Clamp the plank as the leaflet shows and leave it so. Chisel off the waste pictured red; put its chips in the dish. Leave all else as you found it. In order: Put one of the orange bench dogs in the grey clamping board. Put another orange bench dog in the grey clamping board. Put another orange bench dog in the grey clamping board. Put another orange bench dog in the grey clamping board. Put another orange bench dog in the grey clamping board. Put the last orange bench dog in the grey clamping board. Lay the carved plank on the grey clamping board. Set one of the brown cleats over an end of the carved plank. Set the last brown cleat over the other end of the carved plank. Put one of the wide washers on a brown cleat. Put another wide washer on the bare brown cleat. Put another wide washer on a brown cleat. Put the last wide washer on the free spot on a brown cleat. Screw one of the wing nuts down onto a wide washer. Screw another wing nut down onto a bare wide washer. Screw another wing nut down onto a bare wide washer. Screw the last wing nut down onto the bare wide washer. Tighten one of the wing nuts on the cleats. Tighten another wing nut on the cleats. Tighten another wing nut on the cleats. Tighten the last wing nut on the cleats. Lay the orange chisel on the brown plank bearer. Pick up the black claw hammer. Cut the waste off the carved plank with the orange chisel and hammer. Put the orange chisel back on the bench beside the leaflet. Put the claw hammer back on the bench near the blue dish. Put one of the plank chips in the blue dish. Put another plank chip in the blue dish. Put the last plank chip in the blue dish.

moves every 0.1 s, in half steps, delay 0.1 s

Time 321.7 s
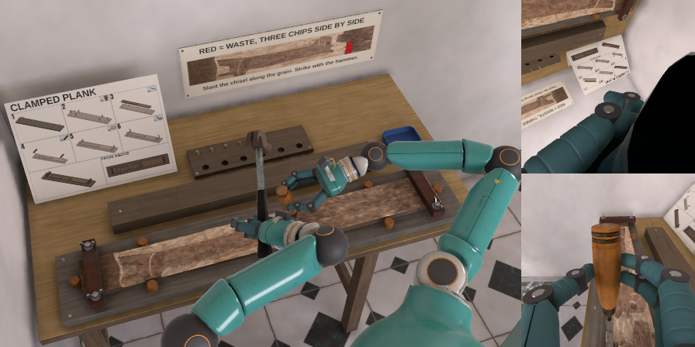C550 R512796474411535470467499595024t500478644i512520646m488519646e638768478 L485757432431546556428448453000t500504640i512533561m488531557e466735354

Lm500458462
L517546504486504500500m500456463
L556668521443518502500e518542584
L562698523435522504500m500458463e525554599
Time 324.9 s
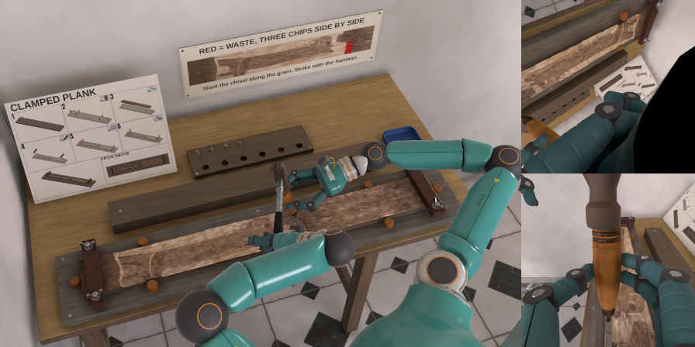C550 R512796475411534470467499595024t500478644i512520646m488519646e637768479 L491778436433558547427437473000t500504640i512533561m488531556e468740365

R501500496 L456350480554486495500m500459461e481462424
L472412491534490496500m500456464
L491464499517496497500m500458464
L499496502m500458463
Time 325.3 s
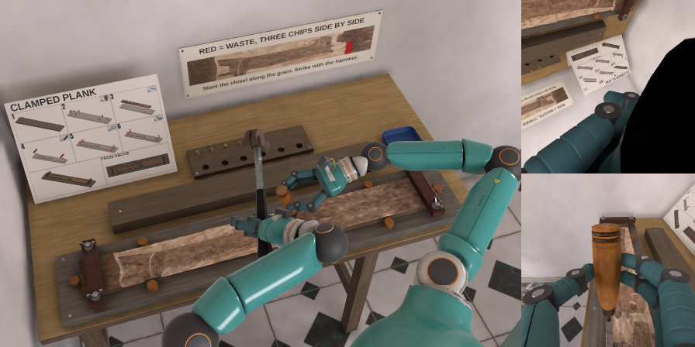C550 R512796474411534470467499595024t500478644i512520646m488519646e637768478 L485757433431546555428448453000t500504640i512533561m488531556e466734355

Rt500527488i500475489 L502496501m500456464
L504504501500500500500m500456463
R502500501499500502500 L534604514466512501500m500458464
L570720526426524503500m500459461e525562609
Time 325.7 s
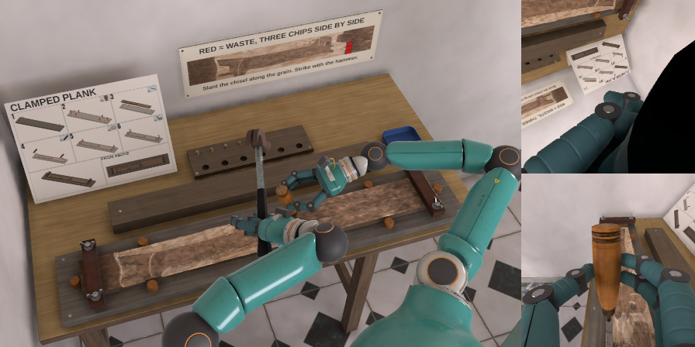C550 R512796474411534470467499595024t500478645i512520646m488519646e638768478 L487765434432551553427444461000t500504640i512533561m488531556e466737359

R499500504 L542634516454514503500m500456464
L485442497520494499500m500458464
R501496496502500501500 L453344480552486494500m500458463
L454346479555486494500m500456464e480460423
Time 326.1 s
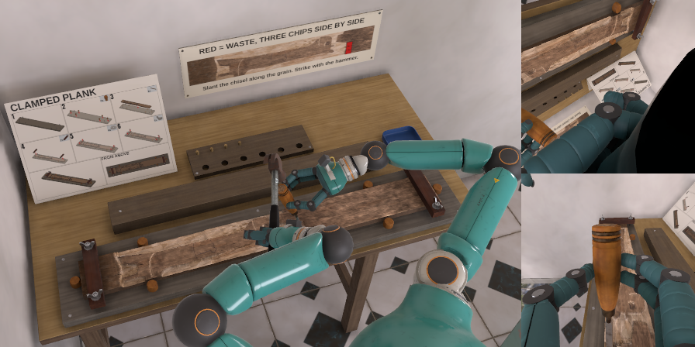C550 R512796474411533470468499595024t500478645i512520646m488519646e638768478 L488768435432553551427441465000t500504640i512533561m488531556e467738361

R500500500 L472414491534490496500m500456463e490476454
L493464500516496498500m500458464
L500498500m500459462
L501496498m500456464
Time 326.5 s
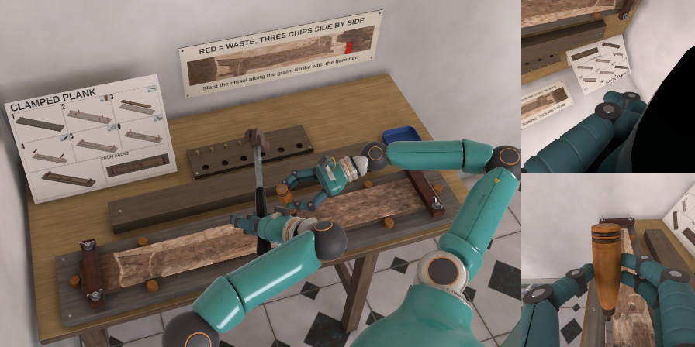C550 R512796474411533470468499595024t500478645i512520646m488519646e638768478 L485757434431546555428448454000t500504640i512533561m488531556e466734355

L500500500m500458464
L502494501
L504498501504500501500m500456464
L512500501501500503500m500456463
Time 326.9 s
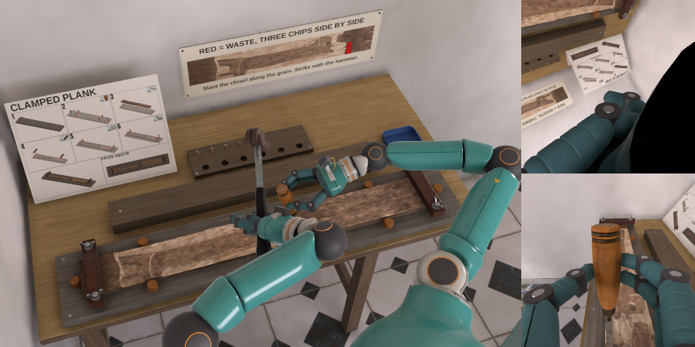C550 R512796474411533470468499595024t500478645i512520646m488519646e638768478 L485757434430546556429448454000t500504640i512533561m488531556e466734355

L538604511466510504500m500458464
L569714523427522504500m500459462e526560607
L540636513456514501500m500456464e516538562
L485446494518494498500m500458464e491480467
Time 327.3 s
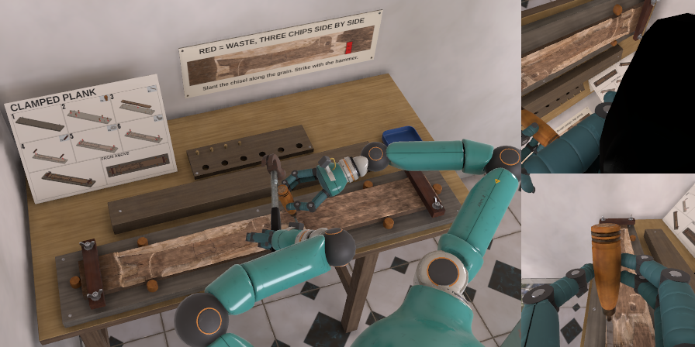C550 R512797475411533470468499595024t500478645i512520646m488519646e638768478 L494785437433560544428434479000t500504640i512533561m488531556e470742369

L457344481554486495500e478454422
L459346479555486494500m500456464e481462424
L474412492534492496500e489482456
L491466499516496498500m500458464
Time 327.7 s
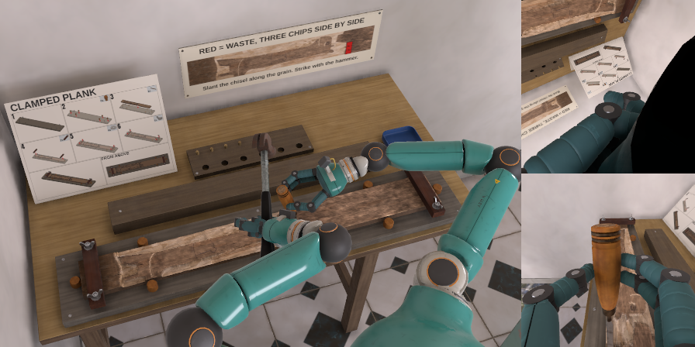C550 R512796474411533470468499595024t500478645i512520646m488519646e638768478 L486757433430546555429446454000t500504640i512533561m488531556e467734356

L499494502m500459462
L501496498m500456464
L501500498m500458464
hold
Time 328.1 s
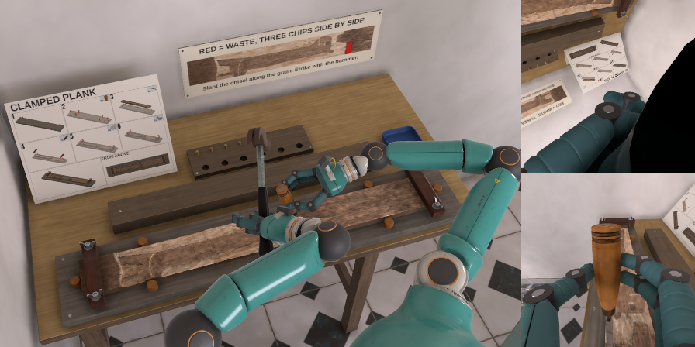C550 R512796474411533470468499595024t500478645i512520646m488519646e638768478 L485756434430545555430447453000t500504640i512533561m488531556e467734356

L499500502502500497500m500456464
L498510503501502496500
R498500499 L528608512465512498500m500458464
L567718522427524501500m500459462e523562605
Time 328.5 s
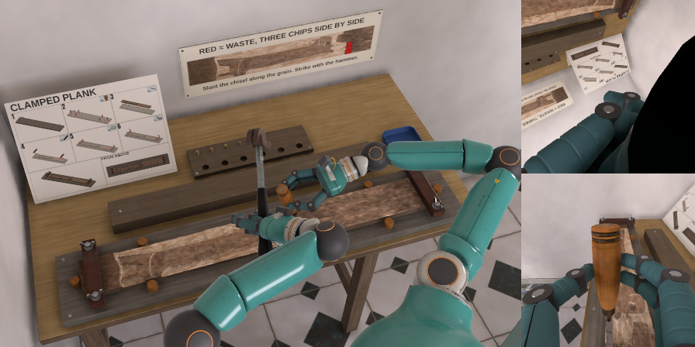C550 R512796474411533470468499595024t500478645i512519646m488519646e638768478 L487766435432551552427443461000t500504640i512533561m488531556e467737360

L544632513456514501500m500456464e516534562
L486444495520494499500m500458464e493480468
L453346480554486495500e477456419
L454346479555486494500m500456464e480462423
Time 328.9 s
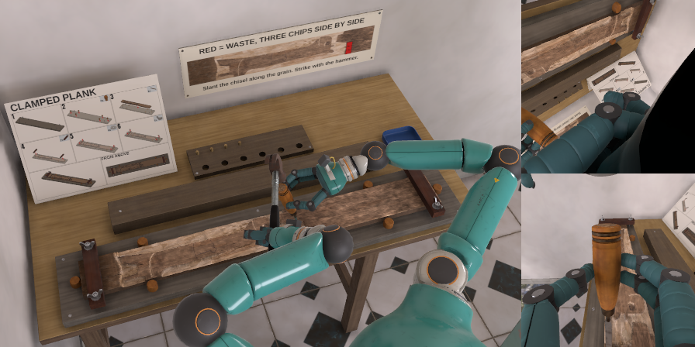C550 R512796474411533470468499595024t500478645i512519646m488519646e637768479 L488768435432552551428441464000t500504640i512533561m488531556e467737361

L474412492534492496500e489480456
L493462500516496498500m500458464
L500496500m500459462
L501496498m500456464
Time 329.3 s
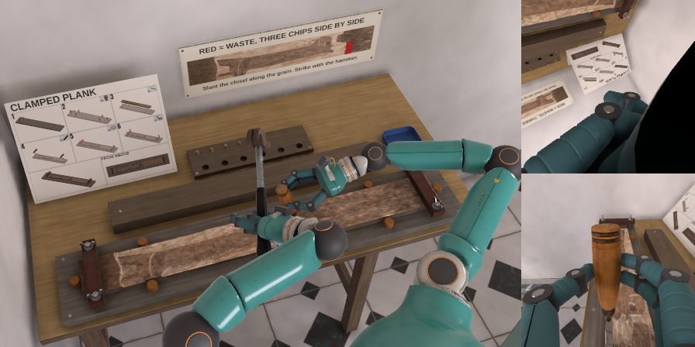C550 R512796474411533470468499595024t500478645i512520646m488519646e637768479 L485757434431546555428448454000t500504640i512533561m488531556e466734355

L500500500m500458464
L503508502501500498500
L535606512466512501500m500456464
L570716521427524504500e526560607
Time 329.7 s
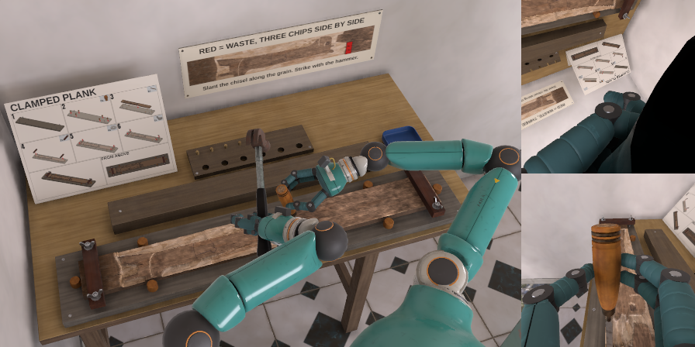C550 R512796474411533470468499595024t500478645i512519646m488519646e637768479 L487766435432551553427443461000t500504640i512533561m488531556e467737360

L543632512457514502500m500458464
L485442494520494499500m501459462
L456344480552486494500m500456464
L459348479553486493500m500458464e483460426
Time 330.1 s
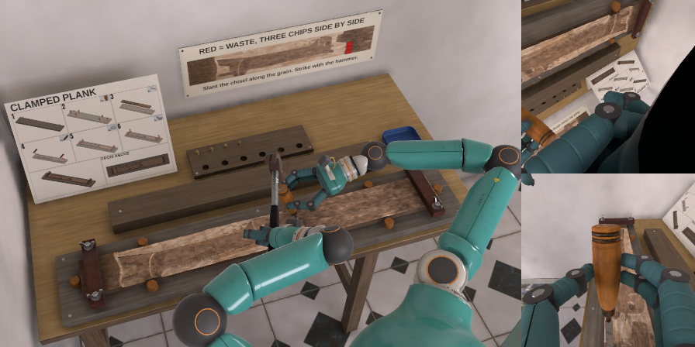C550 R512796474411533470468499595024t500478645i512519646m488519646e637768479 L488768435432552551428441464000t500504640i512533561m488531556e467737361

L474412492534490496500e493476454
L491462499m500456464
R502500501 L499496502506500499500
L501494498m500458464
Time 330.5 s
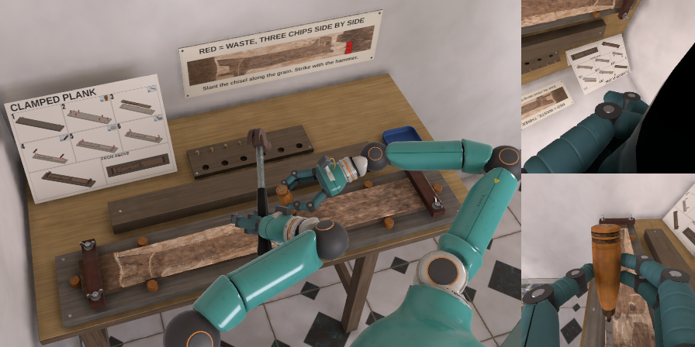C550 R512796474411533470468499595024t500478645i512519646m488519646e638768478 L485757434431546555429448454000t500504640i512533561m488531555e466734355

L499500497m501459462
Lm500456464
Lm500458464
hold
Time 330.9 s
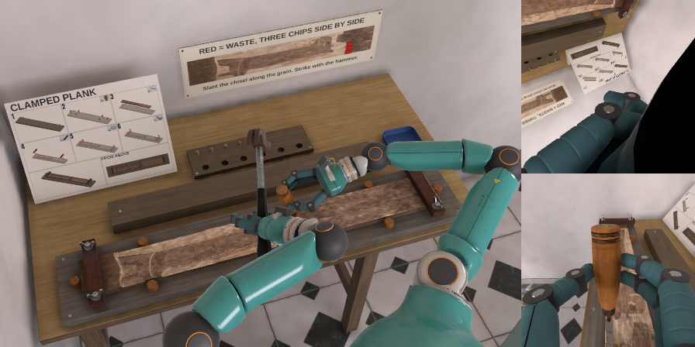C550 R512796474411533470468499595024t500478645i512519646m488519646e638768478 L485757434431546556428448454000t500504640i512533561m488531556e466734355

Lm500456464
hold
Li500476463m500457465
Lt500495497i500475463m500458463
R500488500 L499496497i500475464m500454465
R500464500 L493494493i500475463m500456465
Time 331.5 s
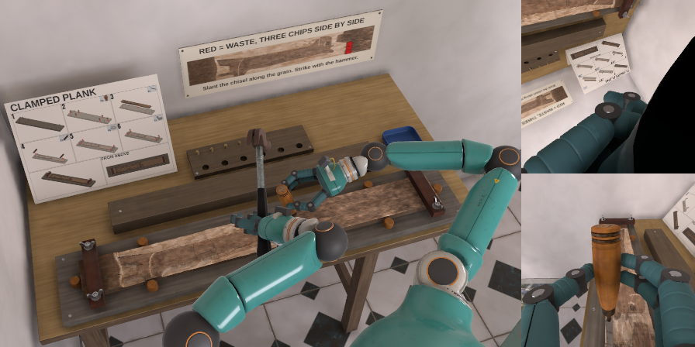C550 R512796474411533470468499595024t500478645i512519646m488519646e638768478 L485757434431546556429448454000t500504639i512533561m488531555e466734355

R492450502504494491500 L487492487m500457465
R476456508510482471500 L484490482i500476463m500455465
R461474515519474455500 L480486479m500456464
R453494519525470445500 L475486476t500495499m500458464
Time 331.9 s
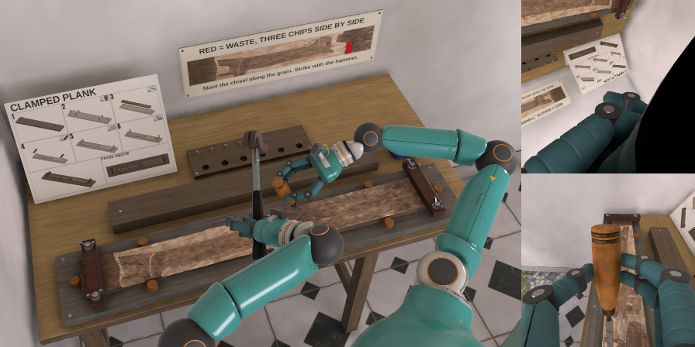C550 R508788476423552463456499590024t500478645i512519646m488519646e626767485 L481755430431546556428448454000t500503638i512533561m488531555e463735351

R450506517533466440500e339480548 L473490469503502499500m501459462
R449514514538464441500e329468527 L471494464502506501500m500456464
R448516513541462443500e331464504 L471498461498510503500m500458465
R449520511546462447500e334464484 L471502461494514505500m500458464
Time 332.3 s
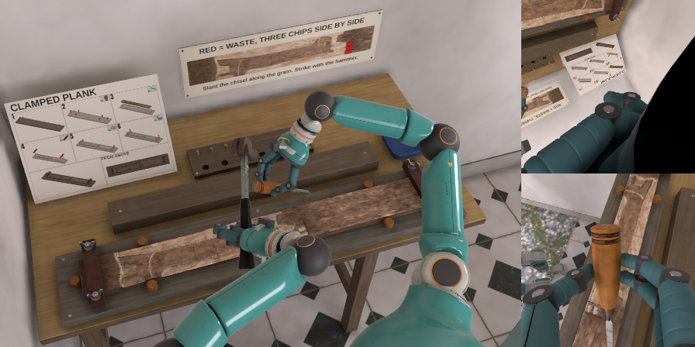C550 R498791480463587467434500575024t500478645i512519646m488519646e591761491 L475754423432545558428446458000t500504639i512533561m488531555e458737341

R454522510545458455500e353472470 L474506460491516506500m500456465
R460522509537448470500e384484467 L474508460491518506500m500456464
R466522511527436482500e411496471 L475508462490518508500m500458464
R472520510514428493500e435506478 L475508462492516509500m501459462
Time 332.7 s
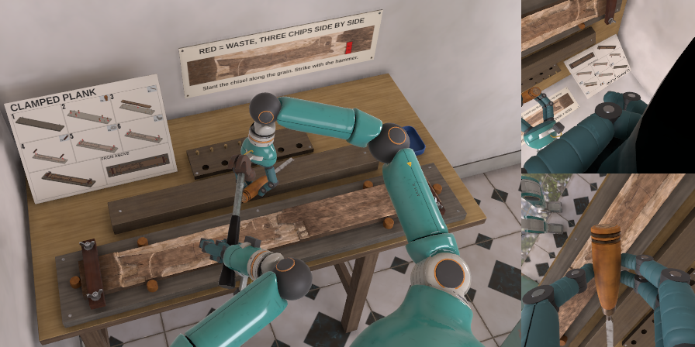C550 R489796483494599485411501545024t500478645i512519646m488519646e565758485 L469756415437546562427438472000t500504639i512533561m488531555e453741327

R474522509507422497500e447512481 L475508462493516507500m500456464
R474522509506420499500e452514482 L474510460493518507500m500458465
R473520508504420501500e456510480 L474508460494518508500m500458464
R474524506504422501500 L474510460493516507500m500456465
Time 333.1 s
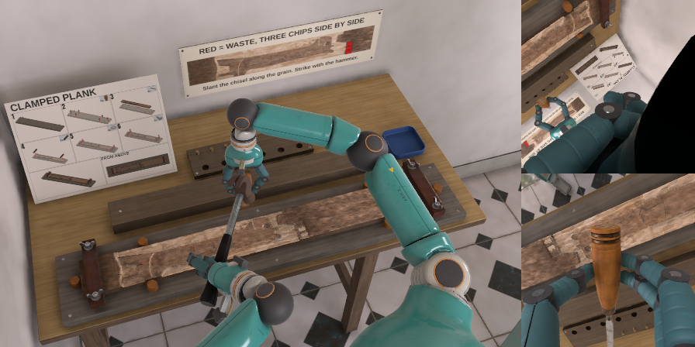C550 R483801485503599488401501488024t500478645i512519646m488519646e554760481 L463759407441546567430430487000t500504639i512533561m488531555e450747312

R476524508504422501500 L475508462493516507500m500456464
R477524509504420501500 L475510462494518508500m500458464
R476522508505420503500 L474508460494518508500m501459462
R476522508505420503500 L474508460496516507500m500456464
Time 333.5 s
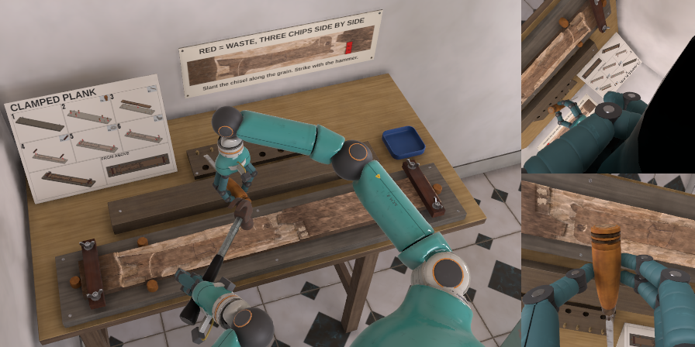C550 R478807487507600494424501434024t500478645i512519646m488519646e546764477 L457762399446546571435424501000t500504639i512533561m488531555e451754296

R477522509503422502500 L476508464497516508500m500458465
R477524509502422504500e481508489 L479510467496514507500m501458464
R477524509502422504500e484510492 L481506470497512505500m500456465
R477522509502424504500e484510492 L485504475498512503500m501456464
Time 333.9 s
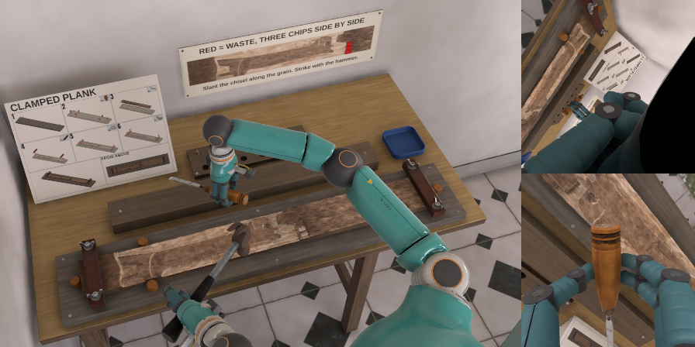C550 R473812489506600499473501404024t500478645i512519646m488519646e541767475 L452764391450546574442419511000t500504639i512533561m488531555e456760282

R480520508501434503500e488510492 L488502482501510503500m500458464
R484516506501448503500 L490504486500506500500m501459462
R491508503501466503500 L493502488501504498500m500456464
R497502501501484503500 Lm500458465
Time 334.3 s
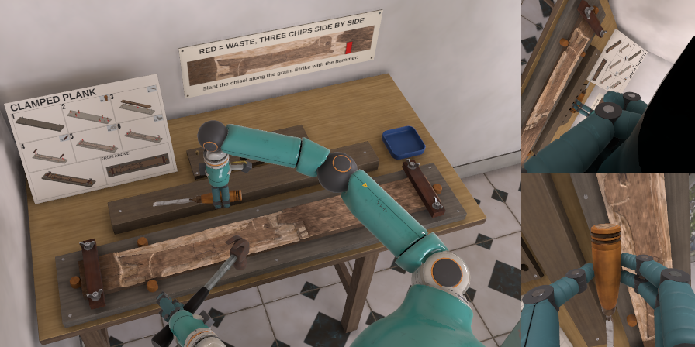C550 R469816490504600502512501401024t500478645i512519646m488519646e539769473 L450765388453545576446417515000t500504639i512533561m488531555e460762275

Lm501458464
Lm500456465
R500500500 Lm501456464
Lm500458464
Lm501459462
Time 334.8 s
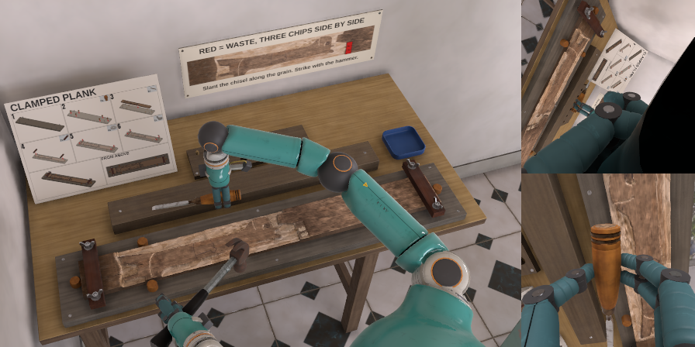C550 R469816490503600502514502401024t500478645i512519646m488519646e540769474 L450765388453545576446417515000t500504639i512533561m488531555e460762275

L500498500501500496500m501456464
L500500500m500458465
Lm501458464
Lm501456465
Lm501456464
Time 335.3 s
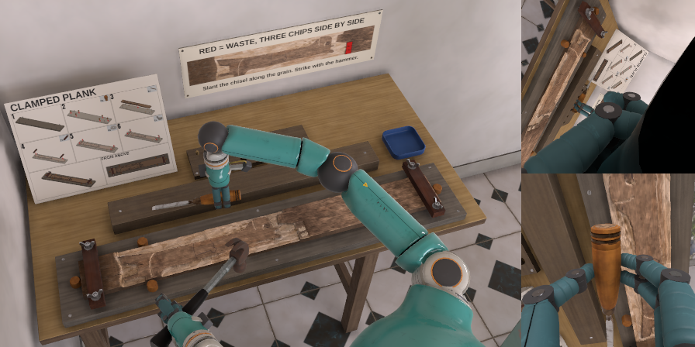C550 R469816490503600502514502401024t500478645i512519646m488519646e540769474 L450765388453545576446417516000t500504639i512533561m488531555e460762275

Lm501458465
Lm501459462 B505499502
Lm501456464 B515497505
Lm501458465 B528494510
